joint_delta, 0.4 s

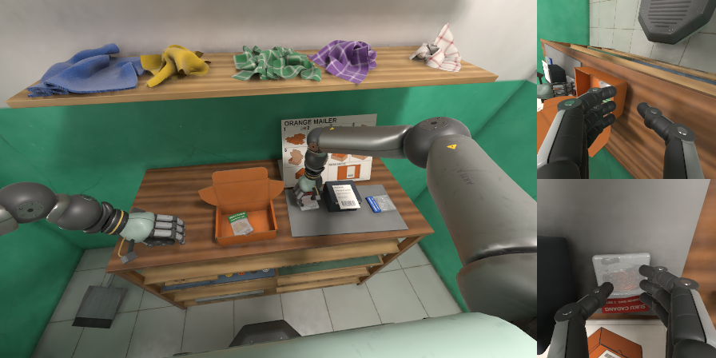R joints 88 26 -119 70 -61 8 42, 607 -229 830, -1 0 -100, -8 100 0, 37, tips 0 -28 145, 23 26 147, 0 27 147, -23 26 146. L joints 97 78 -115 121 -47 15 51, 424 238 956, 7 -58 -81, -10 81 -58, 30, tips 0 25 145, 23 -23 146, 0 -23 147, -23 -23 146. Torso joints 783. Base. Head -7 48. Camera 133 -8 1508, 66 -8 -74, -12 -99 0

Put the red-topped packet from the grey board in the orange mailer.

R498499499498502498500499t500502500i500498500m500497500r500498500 L500499500499500501500501t500501500i500500500m500500500r500500500 B500500500
